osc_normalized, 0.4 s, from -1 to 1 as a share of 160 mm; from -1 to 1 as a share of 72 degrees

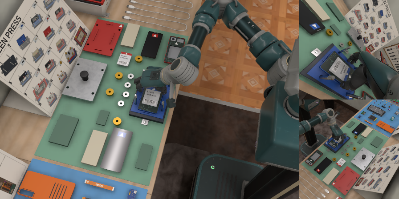R 480 -101 43, -1 -23 -97, 100 4 -2, 71, tips 15 4 125, 24 90 126, 6 88 125, -10 40 62, -22 40 56. Base. Camera 351 498 1051, 11 -48 -87, -97 -26 2

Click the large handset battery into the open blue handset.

[-0.148, 0.046, 0.063, 0.079, -0.003, -0.014, -0.43, 0.000, 0.000, 0.000, 0.000, -0.007, -0.001, 0.000, 0.000, 0.000, 0.001, -0.002, 0.013, -0.003, -0.005, 0.008, 0.000, 0.000, 0.000]
